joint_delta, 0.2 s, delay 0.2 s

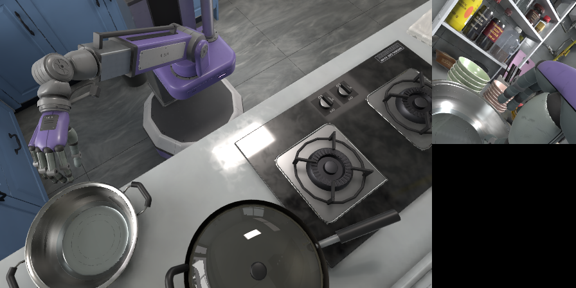R joints 64 125 94 39 -64 -32, 444 -507 987, 50 -25 -83, 73 -39 56, 43, tips 15 18 122, 21 77 123, 4 77 123, -12 78 120, -28 79 107. Torso joints 264. Camera 814 -334 1574, -36 21 -91, 56 83 -3

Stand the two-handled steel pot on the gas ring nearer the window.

R523472486576526375501t500500500i500500500m500500500r500500500l500500501
